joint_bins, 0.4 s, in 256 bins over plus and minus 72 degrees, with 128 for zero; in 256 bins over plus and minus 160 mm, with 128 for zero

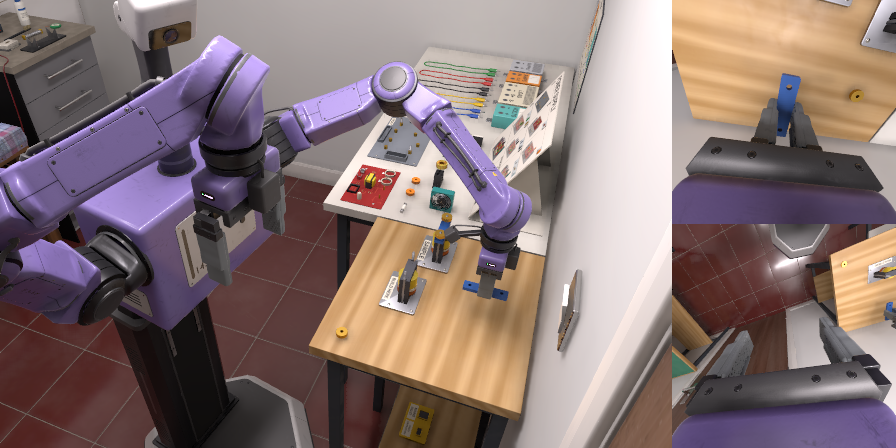R joints 162 36 61 85 27 -152 109, 377 -194 491, 0 0 -100, 0 100 0, 94. L joints 123 38 41 84 -37 -81 61, 575 284 100, 0 0 -100, -16 99 0, 21. Torso joints 741. Base. Camera 729 -564 941, -40 66 -64, 85 52 0

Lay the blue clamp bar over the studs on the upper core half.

128 128 128 128 128 128 128 255 137 146 135 154 121 116 83 30 128 128 128 128
